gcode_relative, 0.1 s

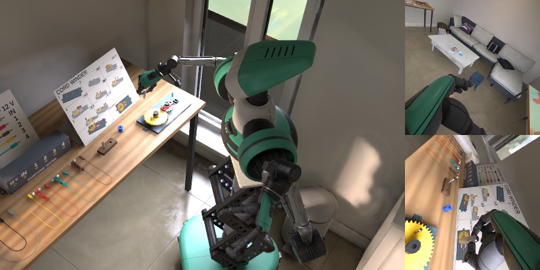R 366 -557 150, 26 -24 -94, 90 41 15, 2, tips 17 34 106, 19 57 108, 6 45 63, -10 43 56, -22 42 51. L 221 502 569, 85 -1 -53, 8 -98 15, 96, tips 15 12 123, 21 -106 124, 4 -106 125, -13 -107 122, -28 -104 102. Base. Camera 497 1119 1613, -18 -67 -72, -98 18 8

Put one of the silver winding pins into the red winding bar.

T1 G91 G1 X-25.6 Y-10.2 Z-4.5 A-0.3 B1.0 C-1.7 S0.0
